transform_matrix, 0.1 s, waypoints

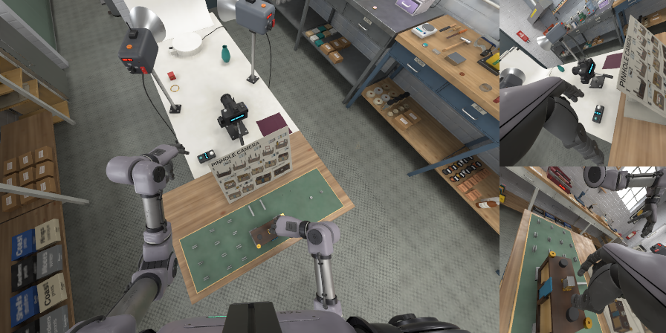R 218 -126 158, 8 16 -98, 18 97 17, 22, tips 15 21 124, 23 71 125, 5 43 74, -11 40 66, -27 38 59. L 480 270 319, 0 0 -100, -94 34 0, 96, tips 15 12 123, 26 -105 124, 5 -106 125, -16 -106 122, -40 -102 103. Base. Head -3 69. Camera 216 -3 939, 36 -2 -93, -5 -100 0
right matrix: -0.980 0.179 0.082 0.218 0.190 0.968 0.162 -0.126 -0.050 0.174 -0.983 0.158; gripper: 0.022; thumb: 0.015 0.021 0.124; index: 0.023 0.071 0.125; middle: 0.005 0.043 0.074; ring: -0.011 0.040 0.066; little: -0.027 0.038 0.059
left matrix: -0.342 -0.940 0.003 0.480 -0.940 0.342 0.001 0.270 -0.002 -0.003 -1.000 0.319; gripper: 0.096; thumb: 0.015 0.012 0.123; index: 0.026 -0.105 0.124; middle: 0.005 -0.106 0.125; ring: -0.016 -0.106 0.122; little: -0.040 -0.102 0.103
base: 0.000 0.000 0.000
head: -0.050 1.200

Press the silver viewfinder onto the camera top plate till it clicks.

right matrix: -0.981 0.173 0.086 0.217 0.185 0.970 0.159 -0.126 -0.055 0.172 -0.984 0.154; ring: -0.012 0.040 0.065
left matrix: -0.332 -0.943 0.000 0.481 -0.943 0.332 -0.002 0.271 0.002 0.000 -1.000 0.319
head: -0.060 1.198
